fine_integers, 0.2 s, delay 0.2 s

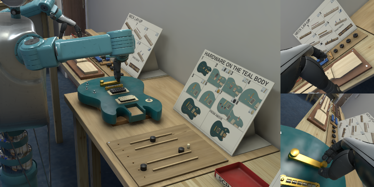R 501 -59 945, 1 -1 -100, 42 91 0, 23, tips 15 28 125, 24 66 126, 7 66 125. L 420 318 1048, 0 0 -100, -100 0 0, 96, tips 15 12 123, 21 -106 124, 4 -106 125. Base. Camera -294 -1509 1612, 49 77 -41, 85 -53 1
50144,-5900,94516,6700,30606,-90,2302,1507,2774,12470,2397,6583,12568,675,6568,12503,42010,31832,104850,-22191,22214,-57,9600,1521,1197,12310,2117,-10567,12424,410,-10621,12529,0,0,0

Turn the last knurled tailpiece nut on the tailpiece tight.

50206,-5998,94437,-3167,31222,-76,2279,1525,2783,12471,2396,6631,12491,678,6576,12500,42034,31825,104848,-22192,22215,-48,9600,1521,1197,12310,2117,-10567,12424,410,-10621,12529,0,-5,0
